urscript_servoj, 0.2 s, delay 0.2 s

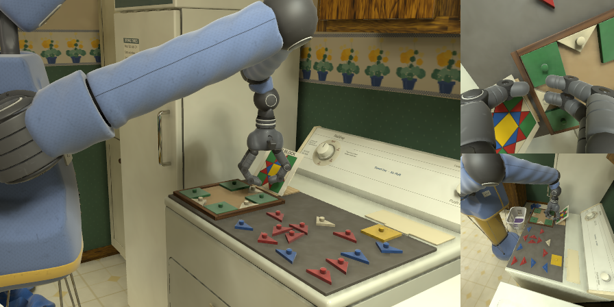R joints 115 7 -112 97 -68 22 10, 728 125 61, 1 1 -100, -98 19 -1, 24, tips 0 -24 159, 15 22 160, -15 23 160. Torso joints 647. Base. Camera 153 -1168 523, 33 91 -25, 94 -33 1
servoj([2.0046, 0.1256, -1.9560, 1.6942, -1.1876, 0.3759, 0.1775])
rq_move(215)
set_thumb([0.000, -0.024, 0.159])
set_index([0.015, 0.022, 0.160])
set_middle([-0.015, 0.023, 0.160])
set_torso([0.647])
set_base([0.000, 0.000, 0.0000])

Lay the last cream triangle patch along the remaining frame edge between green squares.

servoj([2.0275, 0.2525, -2.0138, 1.7266, -1.1820, 0.3773, -0.0131])
rq_move(214)
set_index([0.015, 0.023, 0.160])
set_middle([-0.015, 0.022, 0.160])
set_base([0.000, 0.000, -0.0001])
